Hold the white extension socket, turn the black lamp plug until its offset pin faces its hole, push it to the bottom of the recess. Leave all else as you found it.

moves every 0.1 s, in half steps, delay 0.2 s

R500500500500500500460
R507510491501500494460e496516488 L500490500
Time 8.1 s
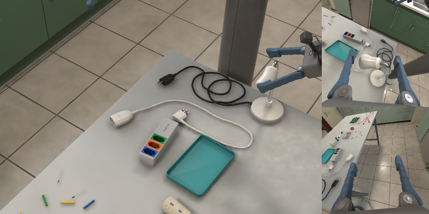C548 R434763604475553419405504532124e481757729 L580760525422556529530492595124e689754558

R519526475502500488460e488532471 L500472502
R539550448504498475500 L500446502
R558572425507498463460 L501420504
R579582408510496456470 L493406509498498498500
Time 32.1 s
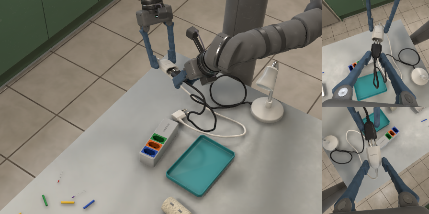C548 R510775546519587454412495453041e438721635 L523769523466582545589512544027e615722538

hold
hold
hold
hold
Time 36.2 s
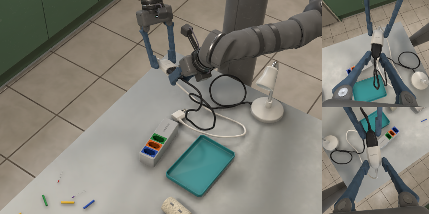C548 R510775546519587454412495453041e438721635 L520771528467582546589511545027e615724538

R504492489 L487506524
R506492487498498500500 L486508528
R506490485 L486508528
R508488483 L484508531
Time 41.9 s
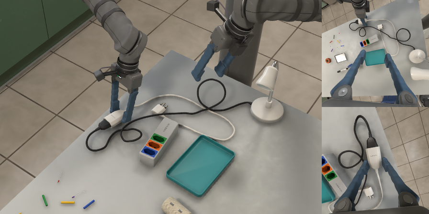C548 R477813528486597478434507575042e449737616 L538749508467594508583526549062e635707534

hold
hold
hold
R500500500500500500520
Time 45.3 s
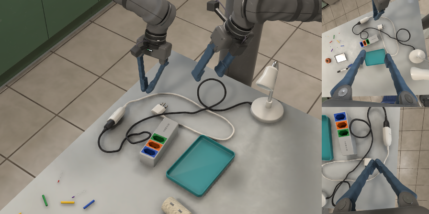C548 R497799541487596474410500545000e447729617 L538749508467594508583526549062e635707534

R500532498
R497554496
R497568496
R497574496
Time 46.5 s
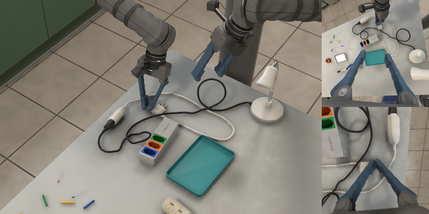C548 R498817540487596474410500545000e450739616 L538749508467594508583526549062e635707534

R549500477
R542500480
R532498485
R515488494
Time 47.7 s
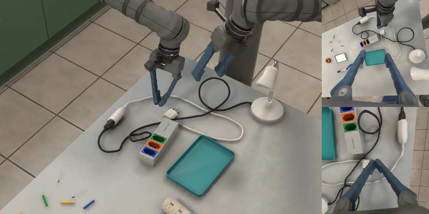C548 R507807536487596474410500545000e454734608 L538749508467594508583526549062e635707534

hold
R497482505500500500540
R494460513500500500540
R489430524500500500540
R487410534500500500540
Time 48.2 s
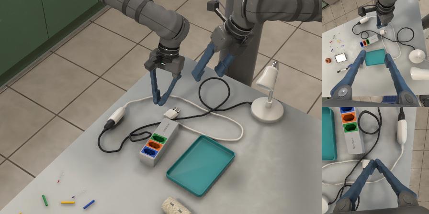C548 R507806536487596474410500545000e453733608 L538749508467594508583526549062e635707534

R485400535500500500540
R485404537502500500540
R488418530502500500533
R489436524
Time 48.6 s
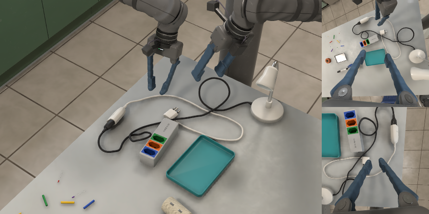C548 R505794540487595473410500544037e450727611 L538749508467594508583526549062e635707534

R494460515
R497480507
hold
hold
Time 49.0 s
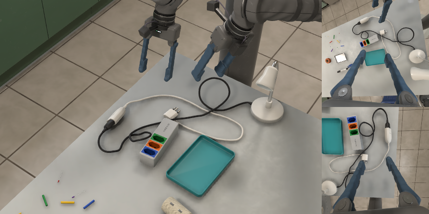C548 R504783544487596474410500544070e447720614 L538749508467594508583526549062e635707534

hold
hold
hold
hold
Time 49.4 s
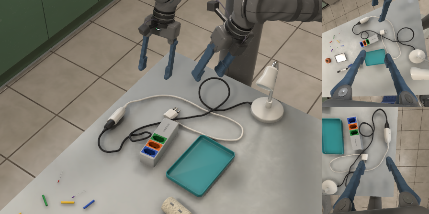C548 R503782545487596474410500544070e447720614 L538749508467594508583526549062e635707534

hold
hold
hold
hold
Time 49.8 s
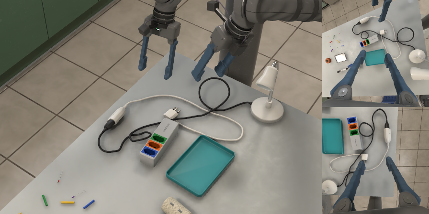C548 R503782545487596474410500544070e447720614 L538749508467594508583526549062e635707534

done
